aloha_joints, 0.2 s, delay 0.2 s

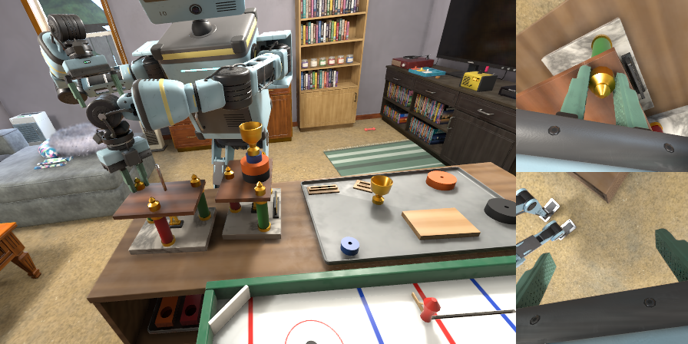R joints 98 61 -36 128 109 -111 8, 361 -266 1140, 12 23 -97, 88 -47 0, 110. L joints 110 -6 -88 55 86 -91 123, 556 -64 950, 0 1 -100, -89 46 0, 26. Torso joints 439. Base. Camera 1020 423 1301, -82 -25 -52, -23 97 -10
[1.915, -0.100, -1.528, 0.966, 1.498, -1.585, 2.155, 0.24, 1.712, 1.064, -0.635, 2.241, 1.908, -1.936, 0.137, 1.00, 0.439, 0.000, 0.000, 0.000]

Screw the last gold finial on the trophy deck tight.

[1.915, -0.097, -1.538, 0.968, 1.507, -1.575, 1.578, 0.22, 1.707, 1.065, -0.637, 2.242, 1.905, -1.934, 0.135, 1.00, 0.440, 0.000, 0.000, 0.000]
